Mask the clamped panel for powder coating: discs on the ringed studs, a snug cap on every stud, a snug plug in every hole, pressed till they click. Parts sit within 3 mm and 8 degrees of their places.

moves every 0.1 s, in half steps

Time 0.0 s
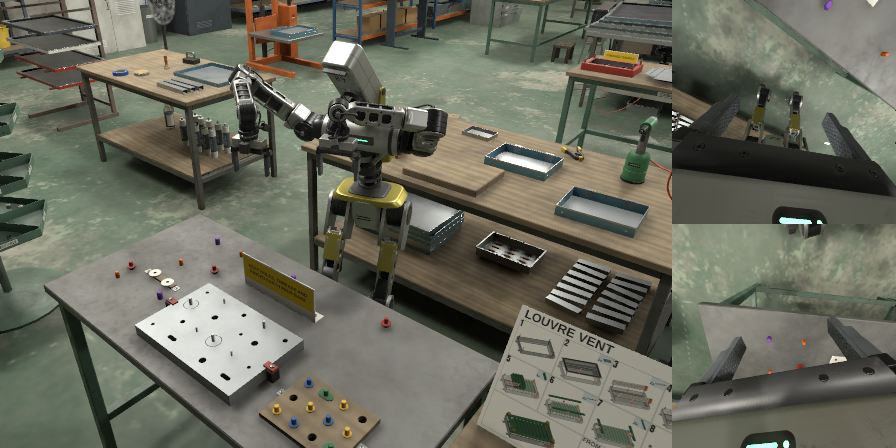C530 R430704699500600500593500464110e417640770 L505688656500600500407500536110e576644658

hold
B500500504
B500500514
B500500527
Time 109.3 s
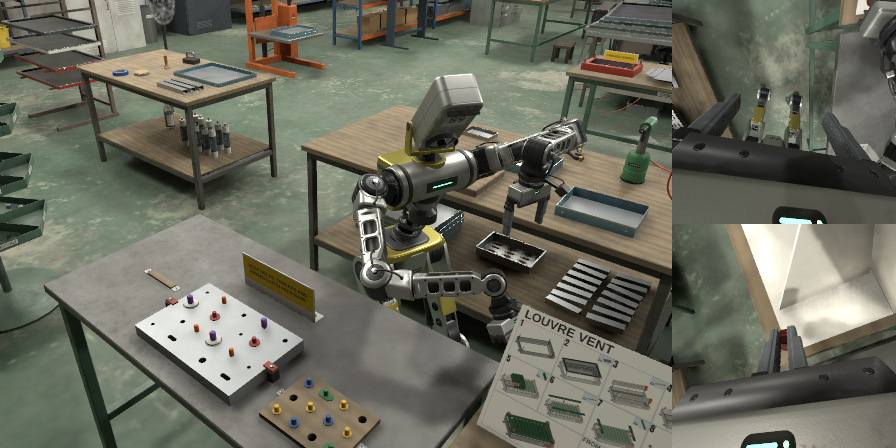C530 R619745507537582456423500436010e531712550 L628688576500600500414500450110e671644633

B500500493
B500500493
B500500492
B500500492
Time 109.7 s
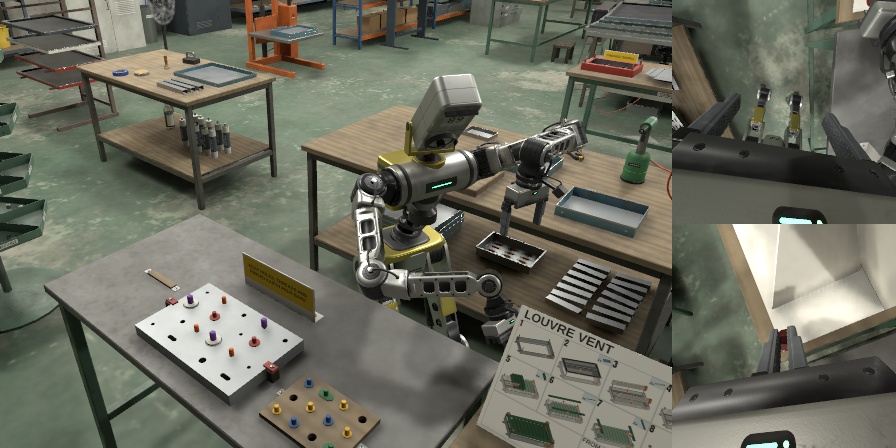C530 R616745506535582455422500438010e529712551 L626688575500600500413500452110e670644631

B500500492
B500500492
B500500491
B500500491
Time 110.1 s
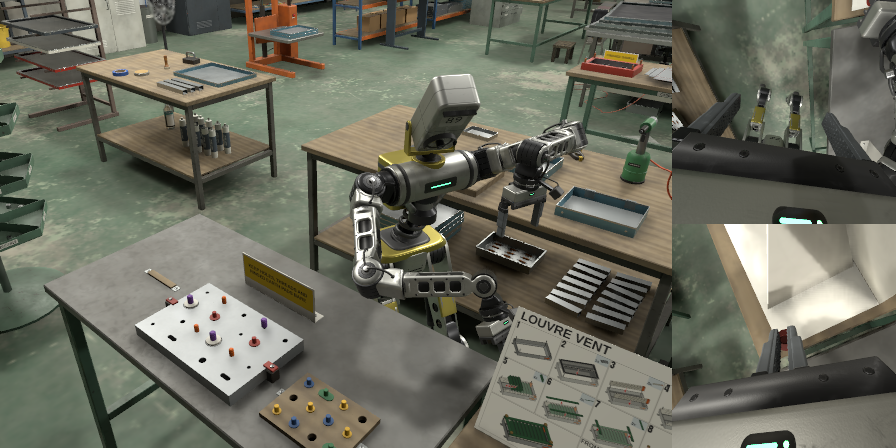C530 R613745505534582454420500440010e526712552 L624688573500600500411500453110e669644628

B500500491
B500500491
B500500491
B500500491
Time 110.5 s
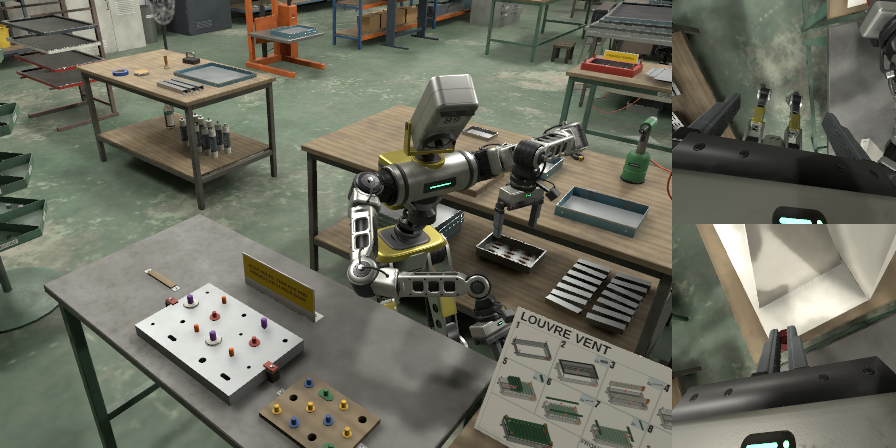C530 R608745504533582453419500442010e523712554 L622688572500600500410500456110e669644626

B500500491
B500500491
B500500492
B500500492
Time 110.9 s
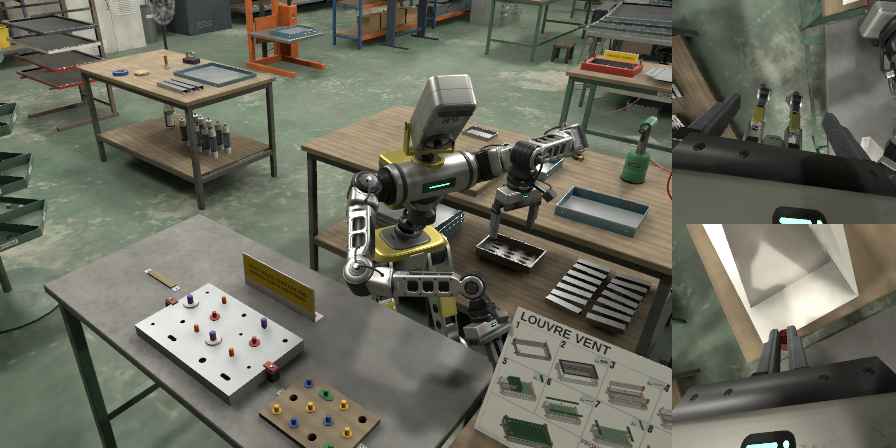C530 R604745503532582452417500444010e520712555 L619688570500600500409500458110e668644623

B500500492
B500500492
B500500493
B500500493
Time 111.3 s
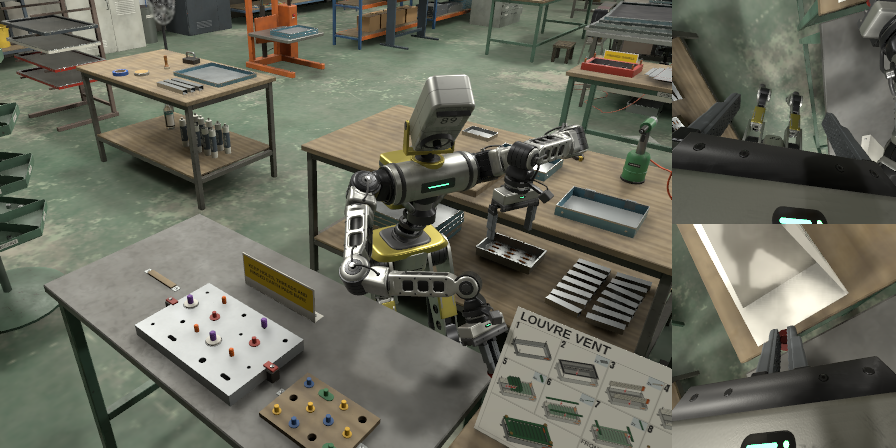C530 R600745502531582451416500446010e518712556 L617688569500600500408500461110e667644621

B500500493
B500500494
B500500494
B500500495
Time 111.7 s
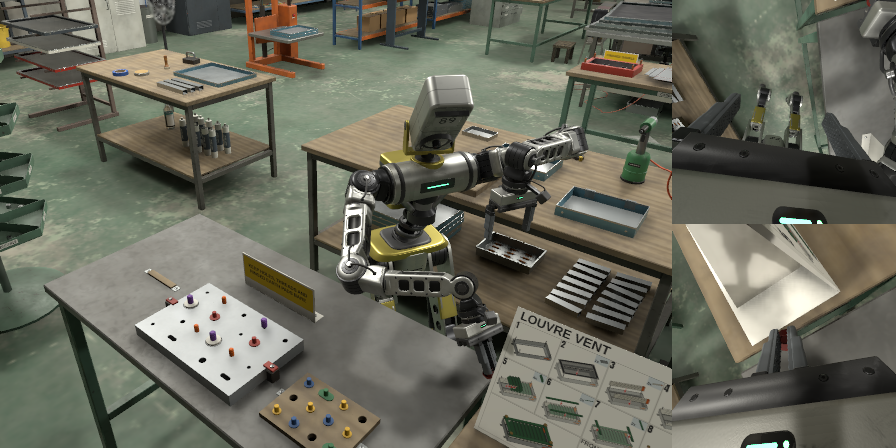C530 R598745502530582451415500448010e516712557 L616688568500600500407500462110e666644619

B500500495
B500500496
B500500496
B500500497
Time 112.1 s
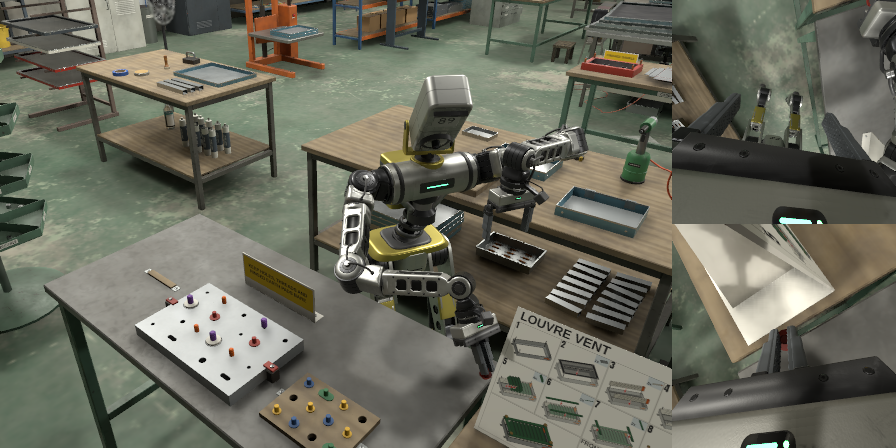C530 R595745501529582450414500449010e515712558 L614688568500600500407500464110e666644618

B500500497
hold
B500500499
hold
B500500498
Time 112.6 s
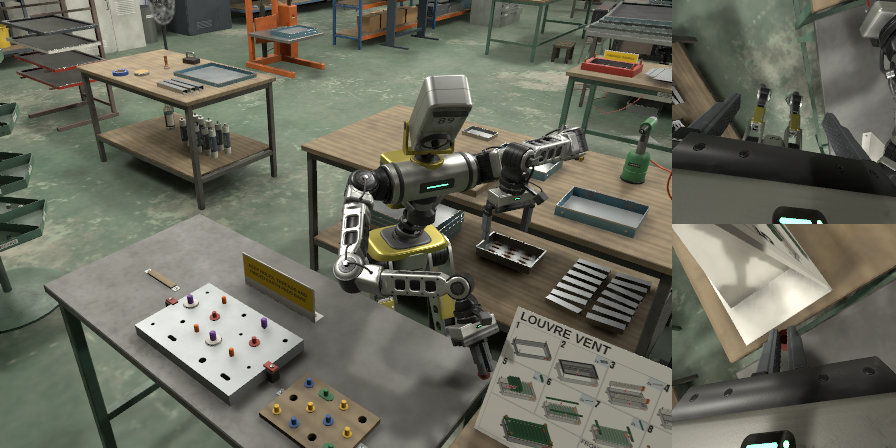C530 R595745501529582450414500449010e514712558 L614688568500600500407500464110e665644617

B500500493
B500500488
B500500490
hold
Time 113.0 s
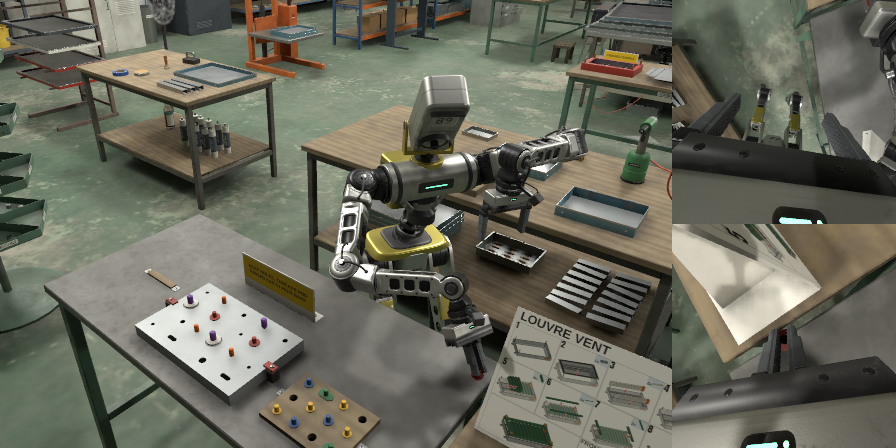C530 R590745501528582450412500452010e511712560 L611688566500600500406500467110e664644614

hold
R473498503500506500500
R445494505500512500500
R420492507500516500500
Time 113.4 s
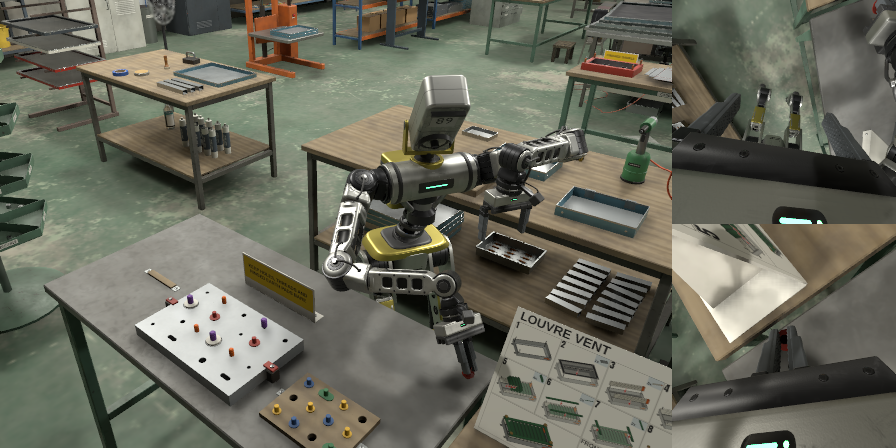C530 R585745501525582448410500456010e507712561 L612688566500600500406500467110e664644615

R407490510500518500500
R396490510500520500500
R393490511500520500500
R390490511502522501500
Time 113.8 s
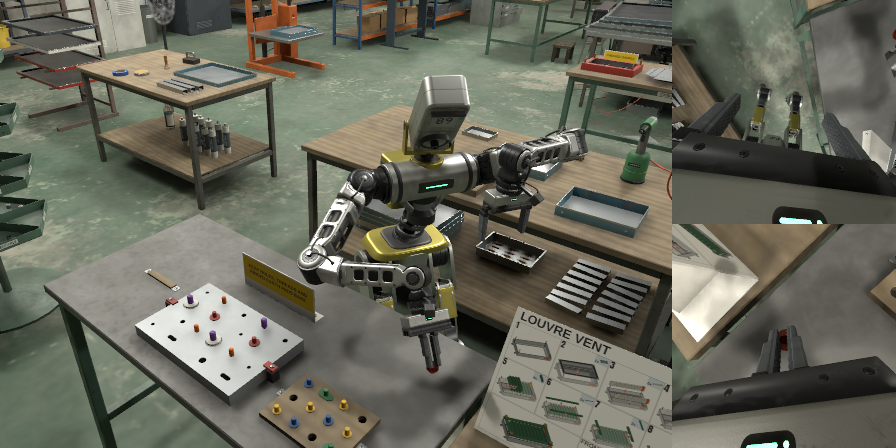C530 R560742504517582445404500471010e490711566 L611688566500600500406500467110e664644615

R390492511502522501500
R392492512500522500500
R392490512500522500500
R392490512500522500500
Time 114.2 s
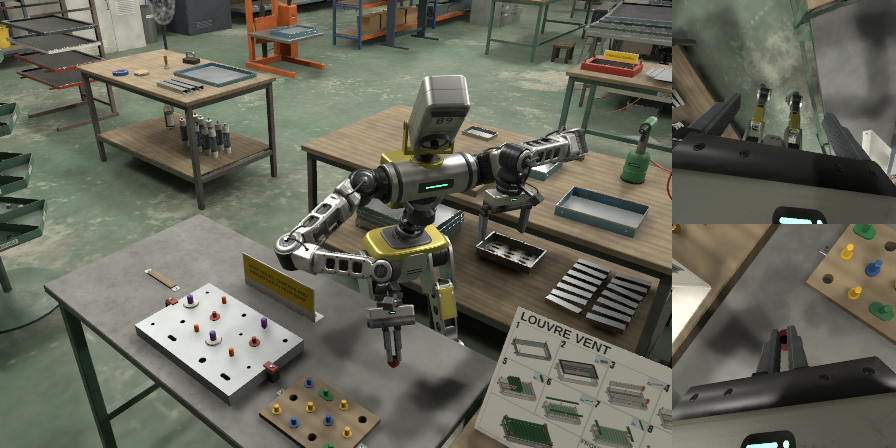C530 R539740506508582443401500485010e474706575 L611688566500600500406500467110e664644615

R390492511500522500500
R390492511502522501500
R392492512502520501500
R392492512500522500500
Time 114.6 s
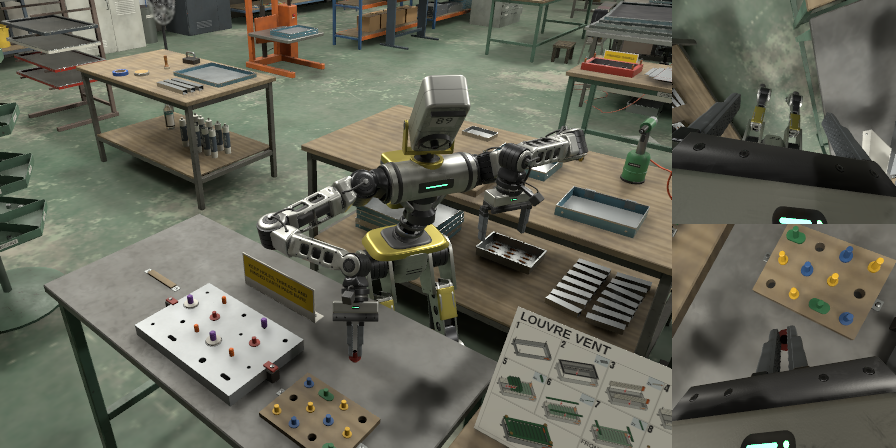C530 R515739509499582443400500501010e460696587 L611688566500600500406500467110e664644615

R392492512500522500500
R392494512500522500500
R389494512500522500500
R390494514500522500500
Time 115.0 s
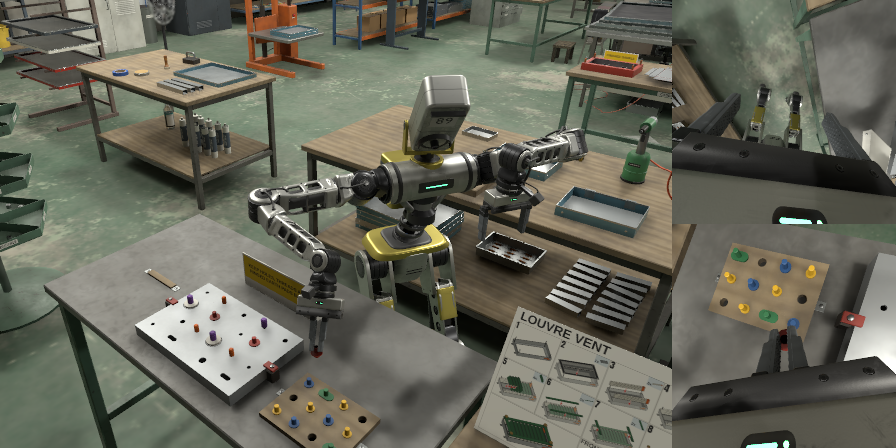C530 R488737512488582443402500520010e453683599 L611688566500600500406500467110e664644615

R392494512500522500500
R392498512502522501500
R389498512502522501500e493468536
R390498514500522500500
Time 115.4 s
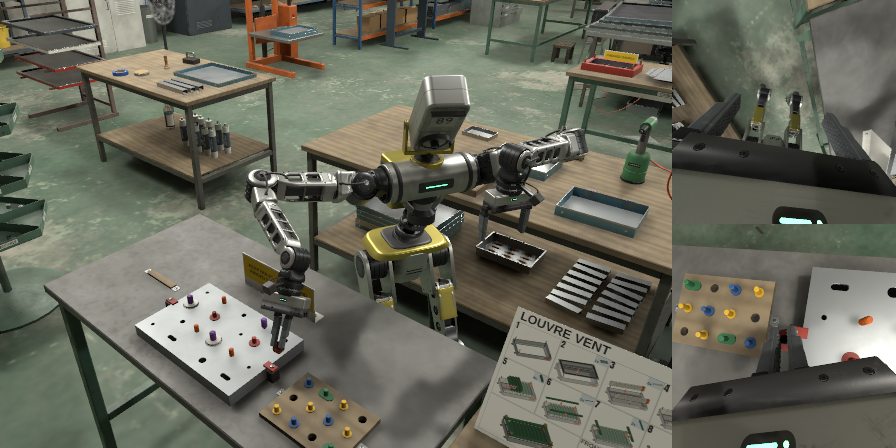C530 R464736514479582447407500536010e450673608 L611688566500600500406500467110e664644615

R392500512500520500500
R392504512500520500500
R392504512500522500500
R390508514500522500500
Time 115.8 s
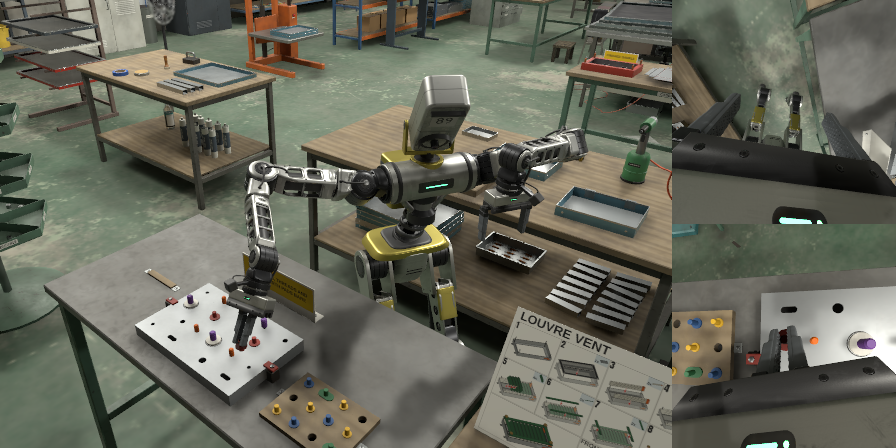C530 R440737517471582450414500550010e450669612 L611688566500600500406500467110e664644614

R393514514500522500500
R403520511499520502500
R416528509500518503500
R437538509502516501500
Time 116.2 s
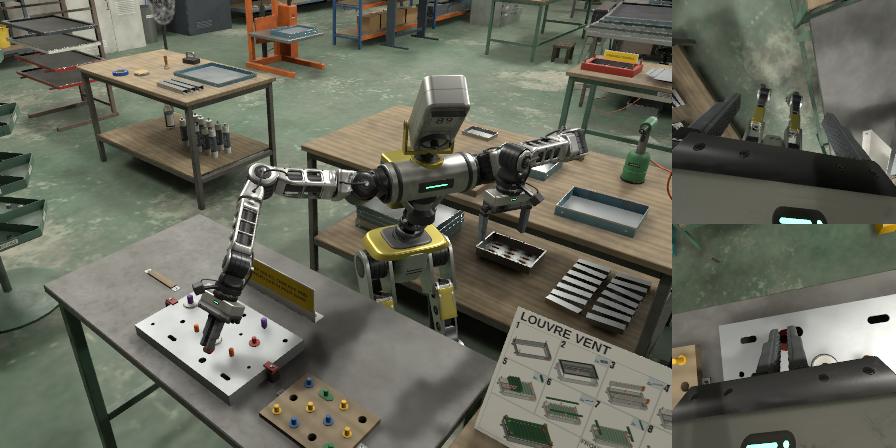C530 R420742519464582455422500562010e450670611 L611688566500600500406500467110e664644614

R461540506500512500500
R482526503
R494508500500502500500
L500500500
hold
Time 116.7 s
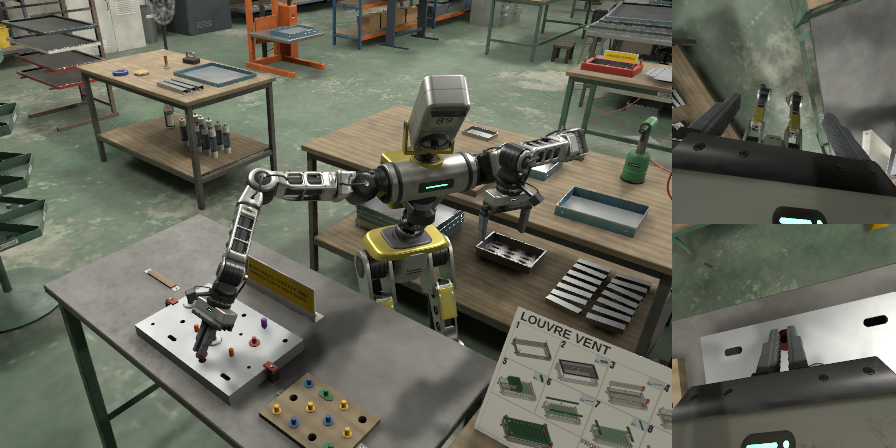C530 R416747520462582457425500566010e450673609 L611688566500600500406500467110e664644614

hold
hold
R503500500
hold
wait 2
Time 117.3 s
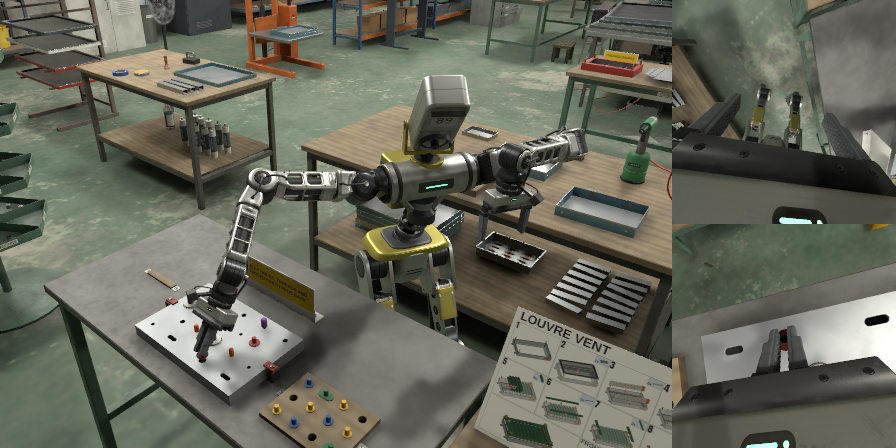C530 R417747520462582457425500566010e450673609 L611688566500600500406500467110e664644614

R498510499
R498522499
R498530499
R498532499
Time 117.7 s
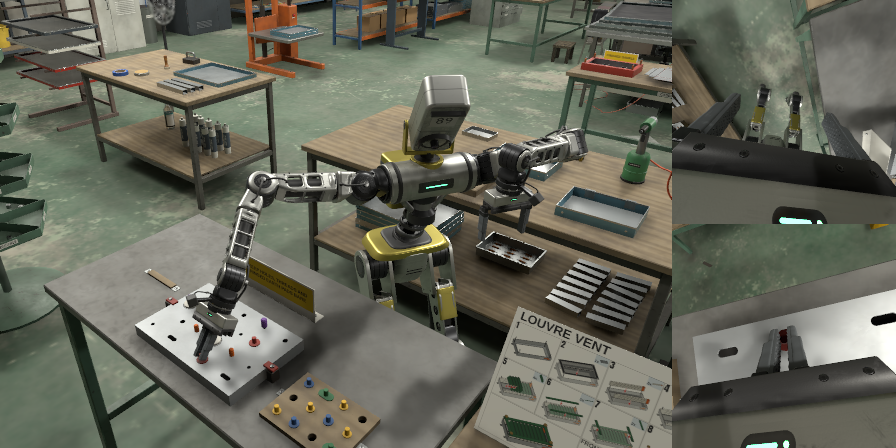C530 R416751520462582456425500566010e450674607 L611688566500600500406500467110e664644614

R500536500
R500548500
R500550500
hold
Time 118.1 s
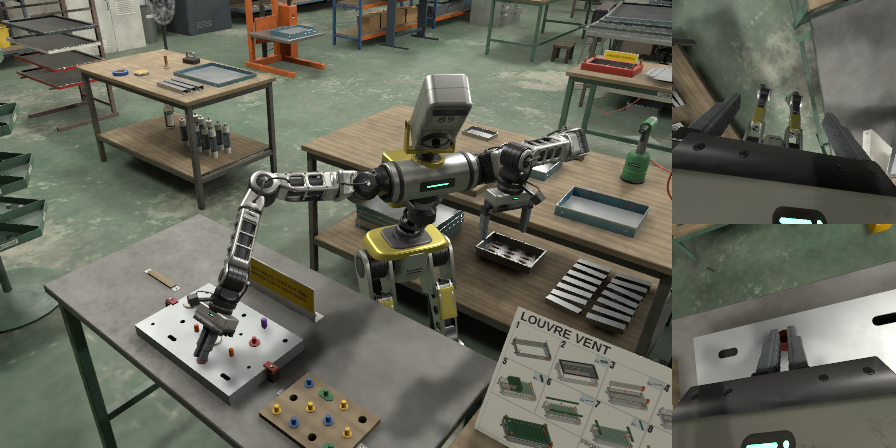C530 R416751520461580454425501566011e451675607 L612688567500600499406499467110e664644614

R502550501
L492500493
R500546500
R500526500
R501504498507500495513
